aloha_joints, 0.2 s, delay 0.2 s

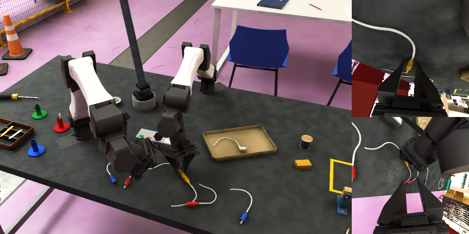R joints -4 29 76 69 46 17, 449 -202 993, 14 69 -71, 26 67 70, 30. L joints 50 52 54 50 109 41, 434 -99 866, 49 -7 -87, 9 100 -3, 30. Camera 1115 -555 1680, -68 44 -59, 54 84 0
[0.871, 0.915, 0.944, 0.880, 1.910, 0.723, 0.40, -0.078, 0.500, 1.320, 1.196, 0.800, 0.293, 0.40]

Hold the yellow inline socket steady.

[0.869, 0.917, 0.950, 0.869, 1.916, 0.717, 0.04, -0.078, 0.500, 1.320, 1.196, 0.800, 0.293, 0.40]
